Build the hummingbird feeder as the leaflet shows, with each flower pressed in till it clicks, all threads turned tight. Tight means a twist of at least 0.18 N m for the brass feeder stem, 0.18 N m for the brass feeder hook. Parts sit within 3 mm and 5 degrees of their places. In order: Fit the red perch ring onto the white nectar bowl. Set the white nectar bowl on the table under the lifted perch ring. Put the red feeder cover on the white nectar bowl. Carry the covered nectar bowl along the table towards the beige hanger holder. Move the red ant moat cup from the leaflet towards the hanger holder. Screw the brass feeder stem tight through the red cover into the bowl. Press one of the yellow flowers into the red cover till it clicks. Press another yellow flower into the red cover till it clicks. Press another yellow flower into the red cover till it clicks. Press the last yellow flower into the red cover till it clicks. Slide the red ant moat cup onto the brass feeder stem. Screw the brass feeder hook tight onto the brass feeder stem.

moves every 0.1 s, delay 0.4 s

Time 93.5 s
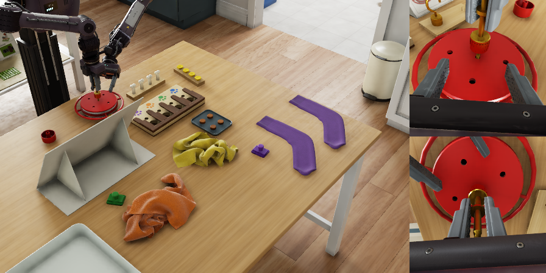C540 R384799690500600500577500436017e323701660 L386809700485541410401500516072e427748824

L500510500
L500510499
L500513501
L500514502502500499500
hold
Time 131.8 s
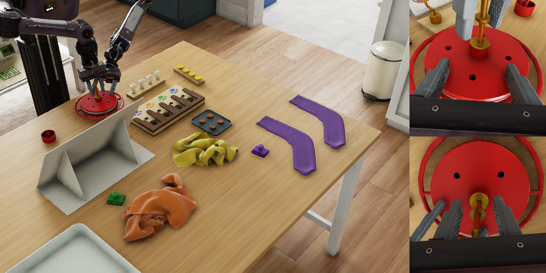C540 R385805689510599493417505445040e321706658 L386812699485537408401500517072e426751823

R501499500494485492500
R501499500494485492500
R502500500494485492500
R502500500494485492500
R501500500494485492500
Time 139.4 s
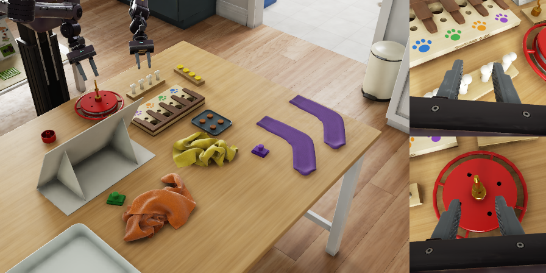C540 R379790696537582456423500436044e334696668 L434799732521552417404496473037e420726857

L551502507505484501500
L550503508505484502500
L551502508505484502500
L551502507505484501500
L542506506504487501500
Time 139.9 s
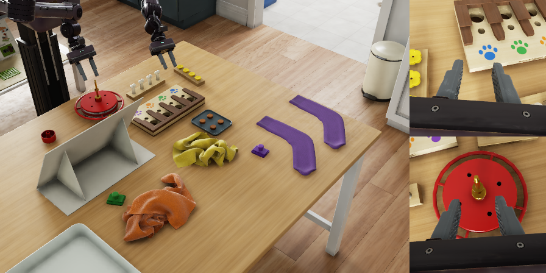C540 R379790696537582456423500436044e334696668 L464801736542560432416497446037e423725852

L528515505503491501500
L514516503502495500500
hold
L499500501
hold
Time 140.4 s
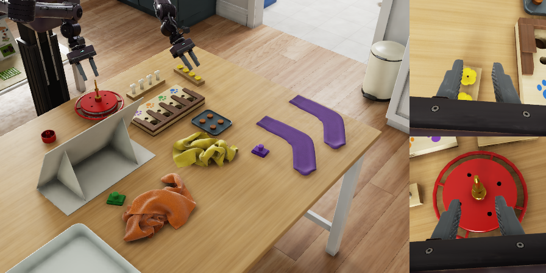C540 R379790696537582456423500436044e334696668 L490804740556567450434499425037e428727843

L498499500
hold
hold
L498498499
L498498499
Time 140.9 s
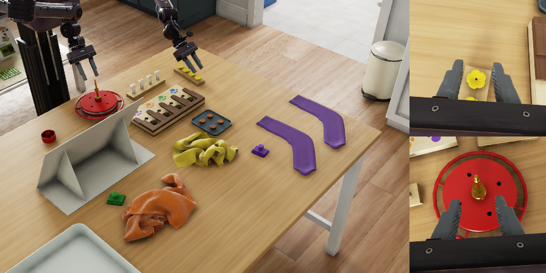C540 R379790696537582456423500436044e334696668 L493808741557567453436500423037e429729840

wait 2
L500508500
L501517499
L500520500
L499519500
L498514500
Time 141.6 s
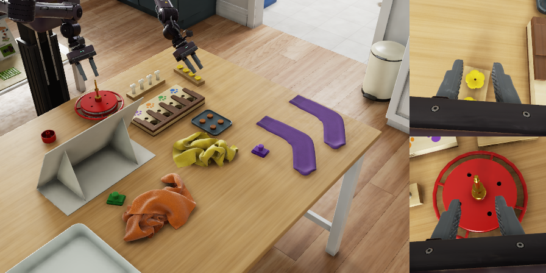C540 R379790696537582456423500436044e334696668 L493808740557567453436500423037e429729840

L498509500
L498503500
hold
hold
L499499500499500500463
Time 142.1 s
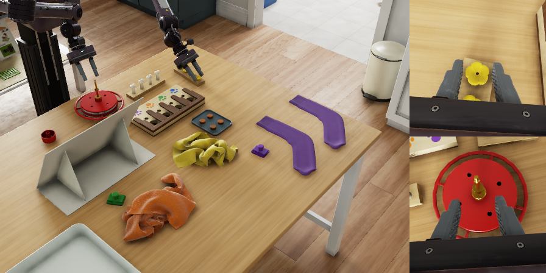C540 R379790696537582456423500436044e334696668 L493818740557567453436500423037e429733837

hold
L499499501
hold
hold
hold
hold
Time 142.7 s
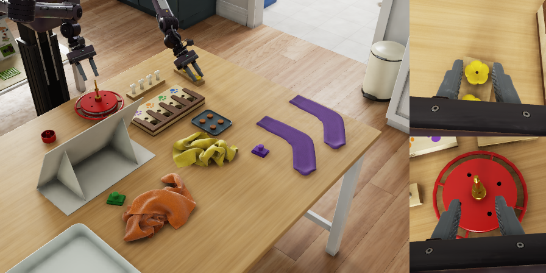C540 R379790696537582456423500436044e334696668 L493819740557567452436499423037e429734836

hold
R498479499e492472505 L499491500
R497461496e483448511 L498481500e502491501
R494466487499501499500e475451508 L496466499
R490482475499501499500e469468500 L492458497501502500500
R488498463498501499500e467489487 L479467487501508500500
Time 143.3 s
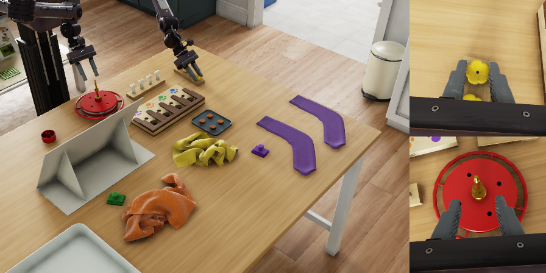C540 R379790696537582456423500436044e334696668 L493819740557567452436499423027e429734837

R486508455498501498500e465506478 L466481477500513500500
R485512452498502498500e461514475 L458491472500516500500
R485512452497502497500e455523473 L453493471500518500500
R485512453497501497500e447537471 L451494472500518500500
R484511454497501498500e440546474 L451494473499518500500
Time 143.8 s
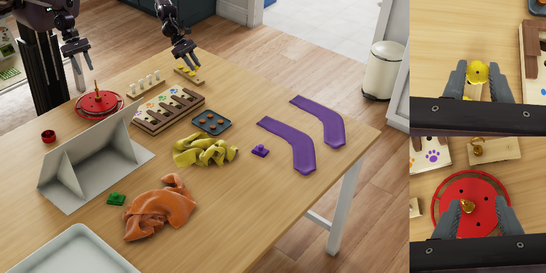C540 R376778686537580454422500437044e320677669 L489803738554567449432500427027e429727841

R484512453497501498500e437548483 L450496472499519500500
R485512453497502497500e439546493 L450496472500519500500
R485512453497502497500e443540502 L451495472500518500500
R485511453497501498500e452530507 L451495473500518500500
R486511453497501498500e462523510 L451495474500518500500
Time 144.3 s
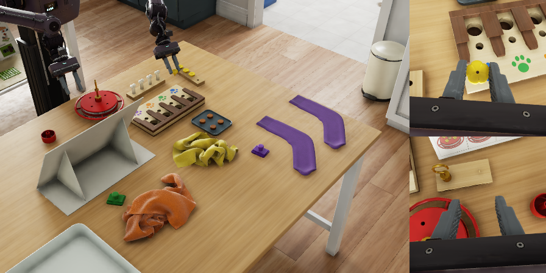C540 R369785659539577449421500439044e292692654 L464799722535567434412500452027e430727839

R487510457497501498500e474514508 L452495474500518500500
R492505474498500498500 L452496474500519500500
R499500492 L452495474500519500500
L452495475500518500500
L452495476500518501500
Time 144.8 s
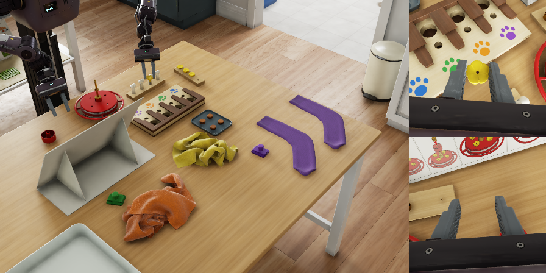C540 R361792632540573444418500442044e263712654 L437797706511567426401500486027e432728830

L452496477500518500500e500500463
L455498478499517500500e498500462
L465506483499513500500
L477514489500509500500
L488524496
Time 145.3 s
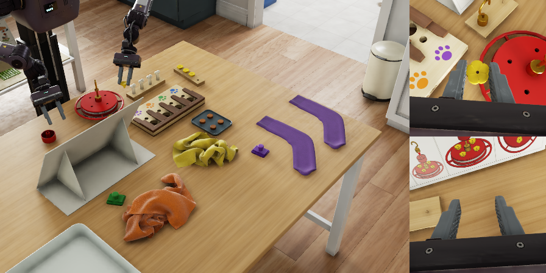C540 R359794625541571443418500442044e259713656 L411795691484567427402500521027e435730814

L496529500
L499519501499500500500
hold
hold
hold
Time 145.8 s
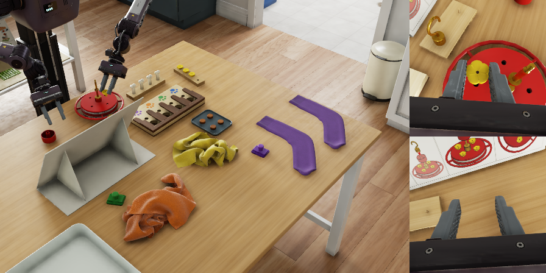C540 R359794625541571443418500442044e259713656 L394801682469567433409500541027e433733800

hold
L501499502
R501499502 L502499503
hold
R501499502
hold
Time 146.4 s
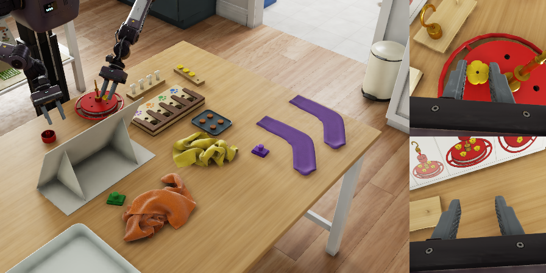C540 R359794625541571443418500442044e259713656 L394806682469567432409500541027e432735799

hold
L500503502
L500507503
L500509503
L500508502
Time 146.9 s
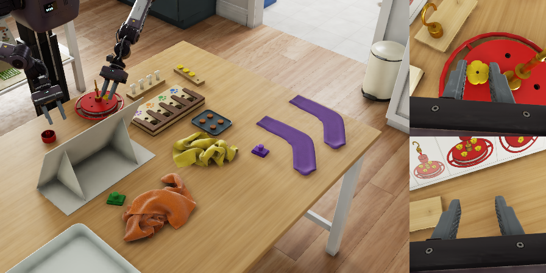C540 R360794626541571443418501442044e260713656 L394806682469567432409500541027e432735800

L499507501
L499508501
hold
hold
L500506501
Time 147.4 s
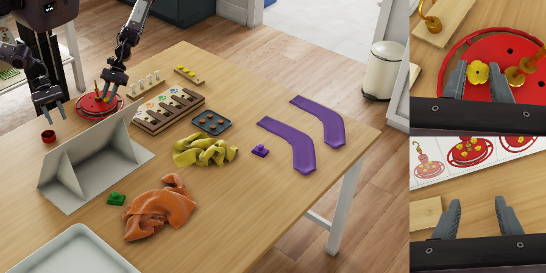C540 R360794626541571443418500442044e260713656 L395809683469566432409500541027e432737800

hold
hold
L499502502
L499506502
L500508502
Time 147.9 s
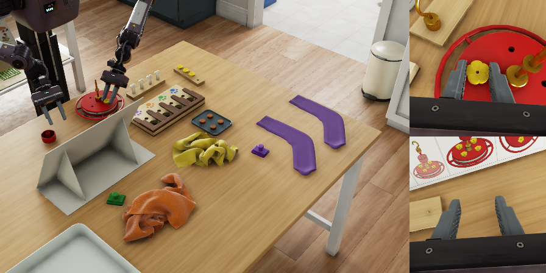C540 R360794625541571443418500442044e260713656 L395812683469567432409500541027e431738799

L500511502
L500511502502500500500
hold
L500507503
L500503503
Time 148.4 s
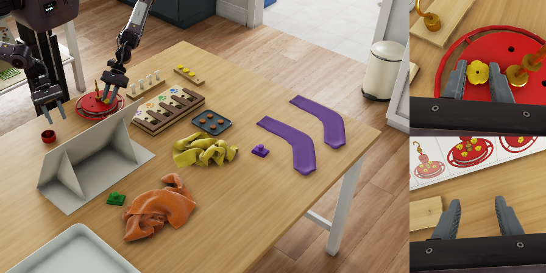C540 R360793626541571443418500442044e260713656 L394812683469565431409501541027e431738799

L500498503
L500495503
L499494502
hold
hold
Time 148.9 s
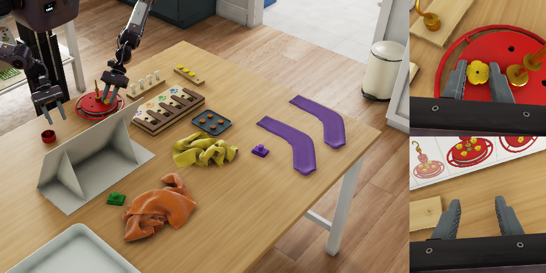C540 R360794625541571443418500442044e260713655 L395812683469566432409500541027e431738799

L500497501
hold
hold
hold
L500501502
L500503502500500501510
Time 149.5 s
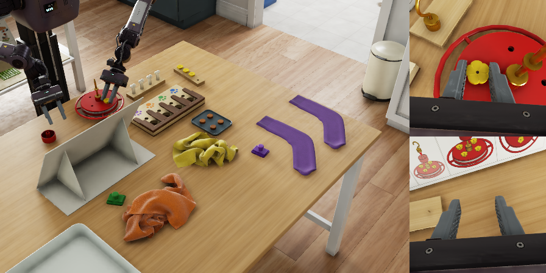C540 R360794626541571443418500442044e260713656 L394811683469567432409500541027e432737799

L499502501500500501509
hold
hold
L500500502
hold
hold
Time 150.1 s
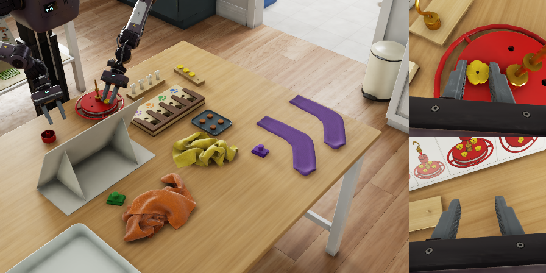C540 R360794626541571443418500442044e260713656 L394812683469567432409500541027e431738799

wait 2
L500491502
L500482502
L502468502
L506460505500498500500
L519470514500492500500
L531487522500487500500
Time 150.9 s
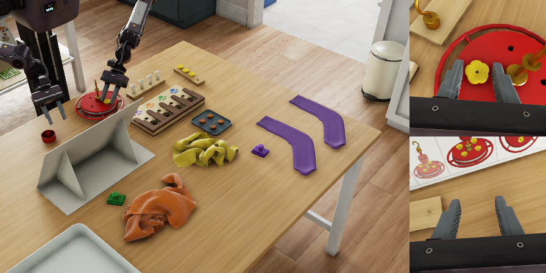C540 R360794626541571443418500442044e260713656 L394811683469567432409499541036e432737799

L540497528500484500500e503493535
L544501530500483500500
L545503530500482500500
L544504531501481500500
R499499501 L544503532501482500500
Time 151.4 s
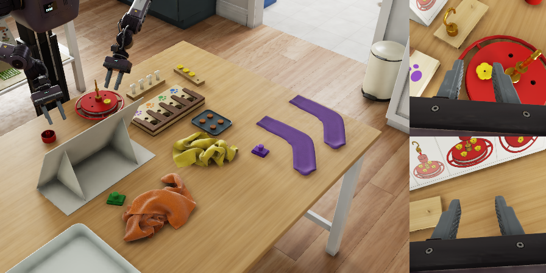C540 R360794625541571443418501442044e260713656 L402796688477567429405500531036e434731809

L545503532500482500500
L545503531500482500500
L545503532500481500500
L544503532500481500500
L544503532501482500500
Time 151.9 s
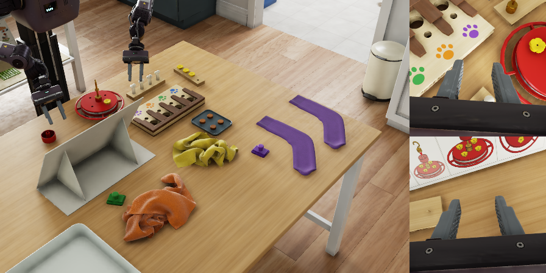C540 R360794626541571443418500442044e260713656 L427798705502568426400499497036e433729829

L544503532501482500500e495495513
L544503533500482500500e495495511
L544503533500482500500e496496508
L544504533501482500500
L543502533501481499500
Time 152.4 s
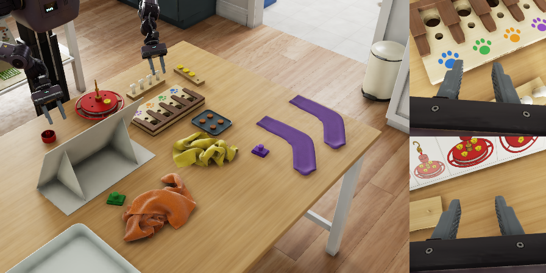C540 R360793626541571443418500442044e260713656 L452800723527568432407499463036e428727842

L541504532501482499500
L531512525500487500500
L519517516500492500500
L508512507500496500500
L501504502
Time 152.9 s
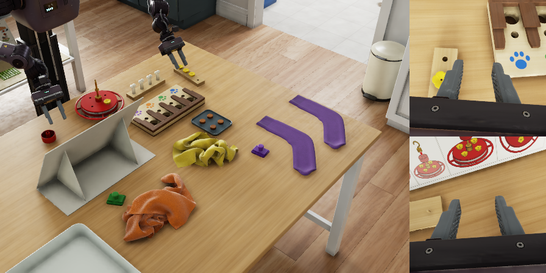C540 R360794626541571443418500442044e260713656 L476802741549569446426500433036e426725848

hold
hold
hold
hold
hold
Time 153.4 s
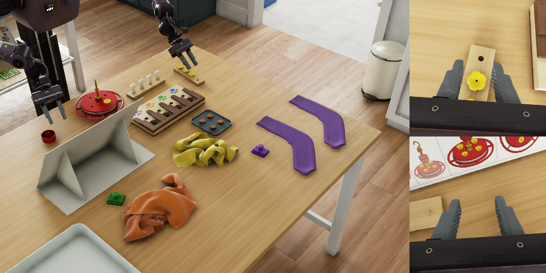C540 R360794626541571443418500442044e260713656 L486808749555569453436499423036e426726848

L499499499
hold
hold
L499499501
hold
L499507501
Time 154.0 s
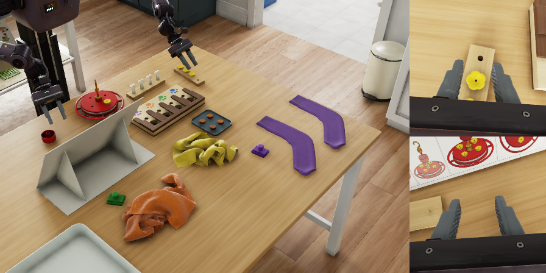C540 R360793626541571443418500442044e260713656 L486808748555569453436499423036e426726848

L498520501500499499500
L498526501
L499522501
L499513501
hold
L499500501
hold
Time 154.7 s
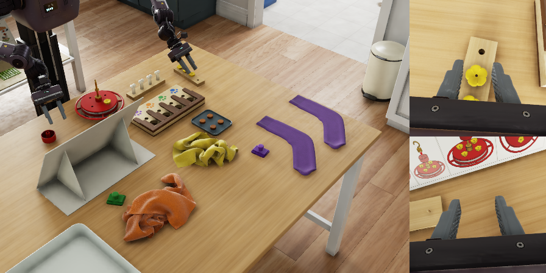C540 R360793626541571443418500442044e260713656 L485815748556568454437500423036e426729845

L499500501500500500464
hold
hold
hold
hold
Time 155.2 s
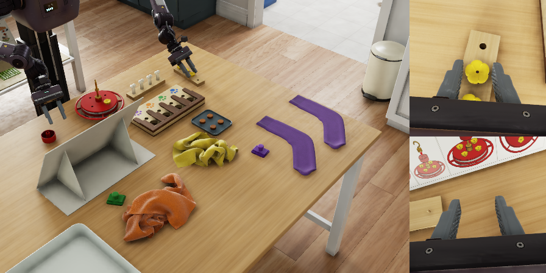C540 R360793626541571443418500442044e260713656 L485819749556568454437500423036e427731844

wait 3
L500491501
L500481501
L499465500
L497454499
L491455496500502500500
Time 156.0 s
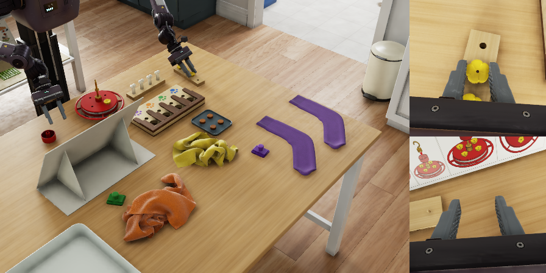C540 R360794626541571443418500442044e260713656 L485818749556569454437500423027e427731844

L482465491500505500500
L470478484501508500500e501493500
L459489478500511500500e502497497
L453496475500513500500e503501494
L450500475500514500500e504503493
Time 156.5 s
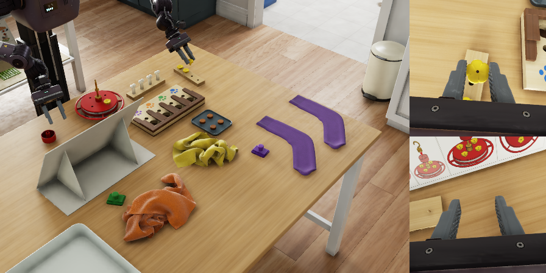C540 R360793626541571443418500442044e260713656 L483798747556568452435500424027e425725850

L450499475500514500500e505504490
L450499475500514500500e506505488
L449500475500514501500e507506485
L449500476500514501500e508505484
L450499476500514500500e508505479
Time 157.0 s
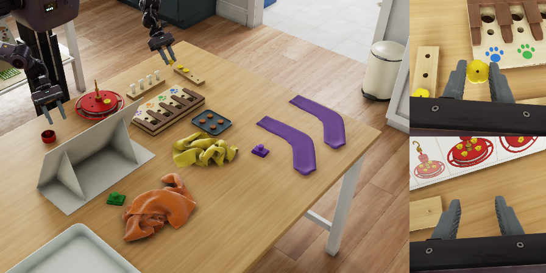C540 R360794626541571443418500442044e260713656 L459794734544568442420501441027e425723849

L450498475499514500500
L450499476500513500500
L449499476500513500500
L449499476500514500500
L450500477500514500500
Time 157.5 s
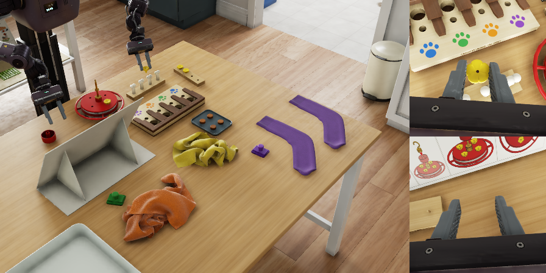C540 R360793626541571443418500442044e260713656 L432794720527569432407500464027e429726841

L451500477500514500500e506506465
L454501478499513500500e503505464
L463508484500510500500e500509471
L474516490500507501500e498512481
L487525495
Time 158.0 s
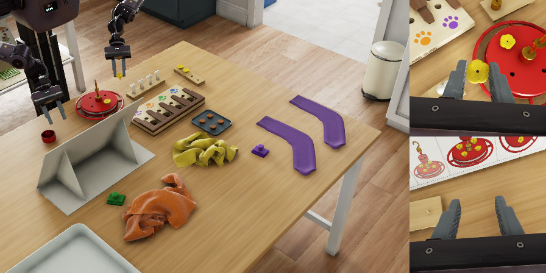C540 R360794626541571443418500442044e260713656 L404794706508569428401500489027e433731826

L497529500
L500519502
L500506502
hold
hold
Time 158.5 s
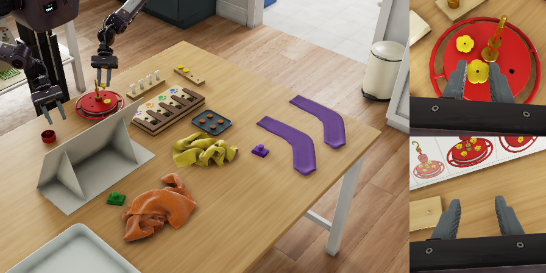C540 R360794626541571443418500442044e260713656 L390803698498569428400500503027e433736812

hold
hold
hold
L501499502
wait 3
L499502501500501500500
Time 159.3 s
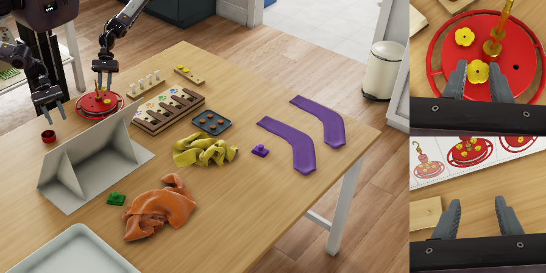C540 R360794626541571443418500442044e260713656 L390807698498569427400500503027e432739812

L499505501
L499507501
L499508501499500500500
L500508501
L500507501
hold
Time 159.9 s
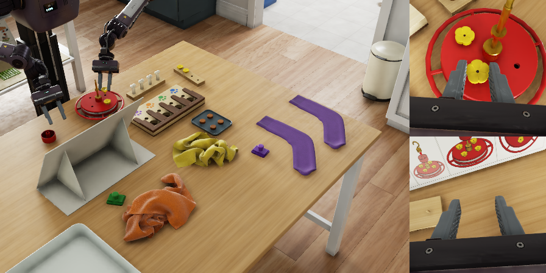C540 R360794626541571443418500442044e260713656 L390808699497569427400500504027e432739812

hold
hold
L500503502
L500506501
L500508502
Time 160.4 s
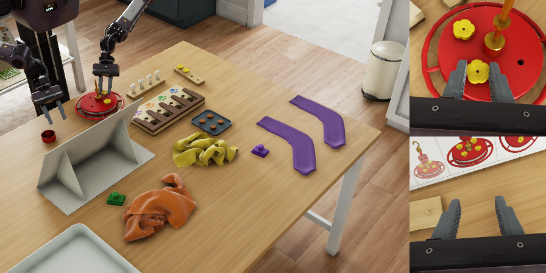C540 R360794626541571443418500442044e260713656 L390812698497568427400500504027e431741812

L500511502
hold
hold
L500506501
L500502501
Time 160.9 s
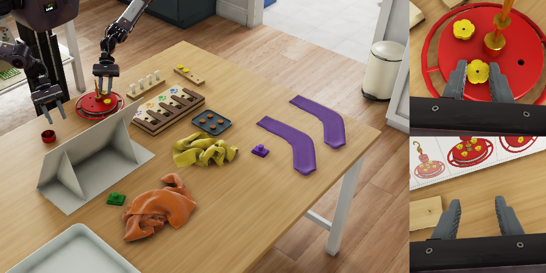C540 R360793626541571443418500442044e260713656 L390812698497567426400500504027e431742813

L500498501
L500495501
L500494501
hold
L499496501
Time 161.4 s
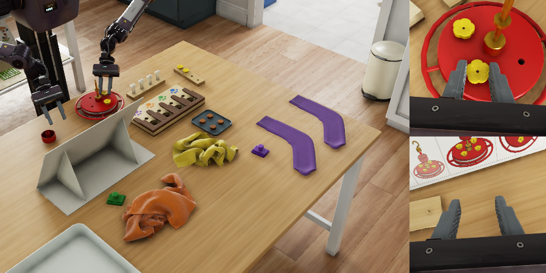C540 R360794625541571443418500442044e260713655 L390812698497568427400500504027e431742813

hold
hold
L499501501
L499503502499500500510
L500502502500500500509
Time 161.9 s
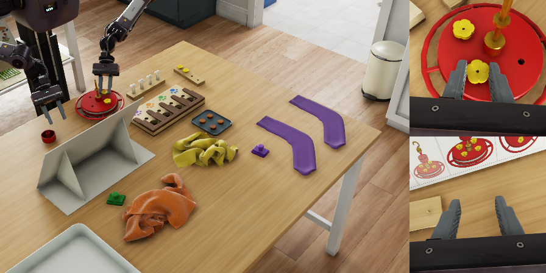C540 R360793626541571443418500442044e260713656 L390811698497569427400500504027e431741812

hold
hold
hold
hold
hold
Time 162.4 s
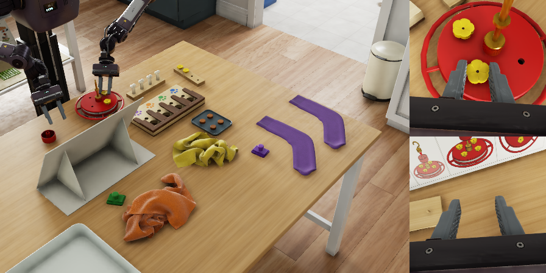C540 R360793626541571443418500442044e260713656 L390812698497568427400500504027e431741812

hold
L499492502
L500483502
L501470502
L505461504500499500500
L517470511500495500500
L529485519500491500500e502487524
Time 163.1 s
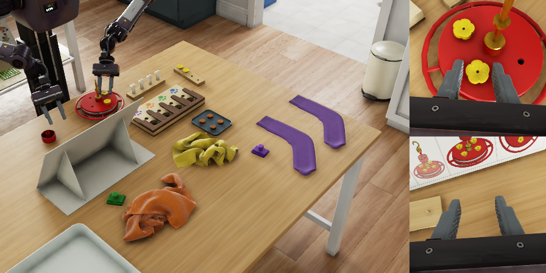C540 R360794626541571443418500442044e260713656 L390811699497569427400500504036e431741812

L538496525500489500500e500488531
L543501528500488500500
L544503528500487500500
L544503528500487500500
L544503528500487500500
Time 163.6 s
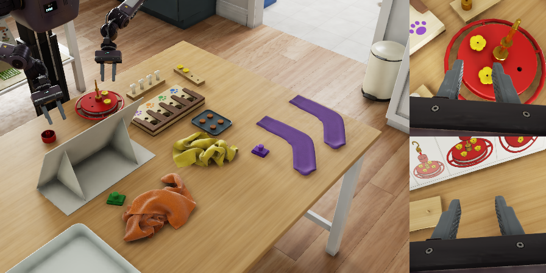C540 R360794626541571443418501442044e260713656 L397797703503569427400500496036e433733820

L543504528500487500500
L543503528501487500500
L543503529501487500500
L544503529500487500500
L544503529500487500500
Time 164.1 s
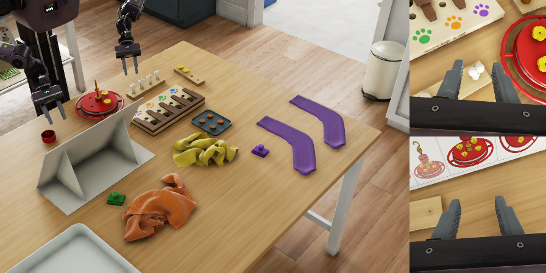C540 R360793626541571443418500442044e260713656 L421798718520569430404500473036e430729838

L543503528500487500500
L543503528500487500500
L543502529501487500500e496494506
L543502530501486500500e497494506
L543502529500487500500e498495503
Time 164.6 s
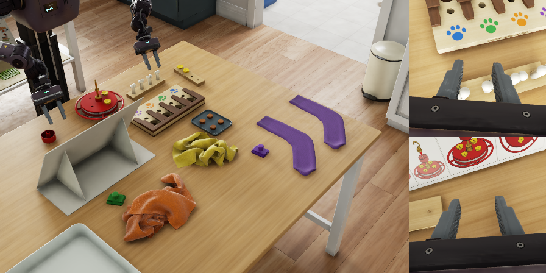C540 R360793626541571443418500442044e260713656 L445800734536569438414500450036e424725851

L540505528500488500500e499497502
L530511520500491500500e501503498
L517517513500494500500
L506512506
L501504502
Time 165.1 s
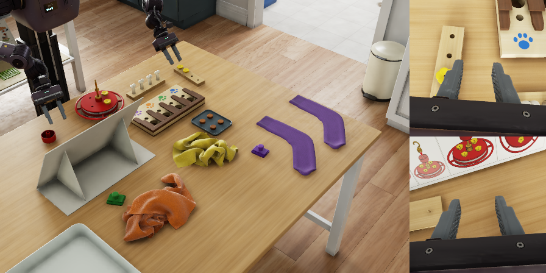C540 R360793626541571443418500442044e260713656 L469802750550570449429500430036e421722856

hold
hold
hold
hold
L499499500
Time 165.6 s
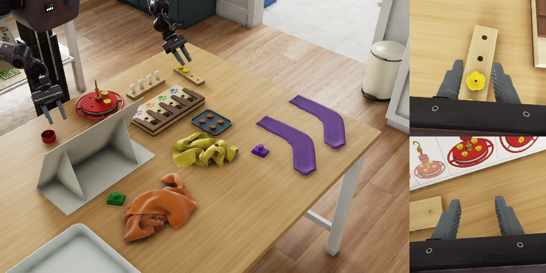C540 R360794626541571443418500442044e260713656 L479807756554570454436499423036e421723855

L498499499
hold
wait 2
L499509502501499500500
L499518503
L499521502
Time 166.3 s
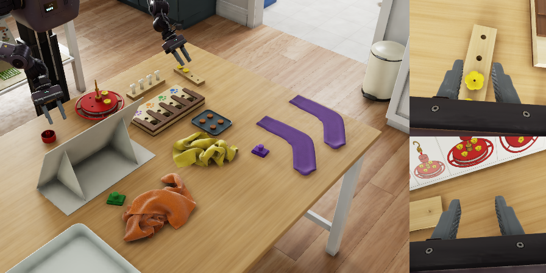C540 R360793626541571443418500442044e260713656 L478807756554570454436499423036e422723855

L500518501
L499514501
L499509501
L499504501
hold
